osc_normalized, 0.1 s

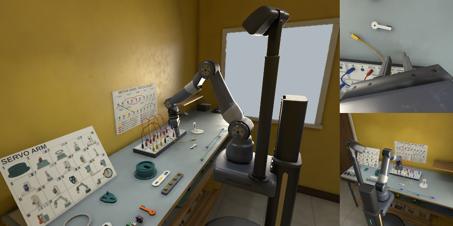R 472 -46 104, -17 -6 -98, -36 93 1, 30. Base. Camera -106 1036 606, 49 -83 -27, -87 -50 -3

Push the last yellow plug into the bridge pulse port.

[-0.018, -0.117, -0.023, -0.066, 0.120, 0.126, 0.45, 0.000, 0.000, 0.000]
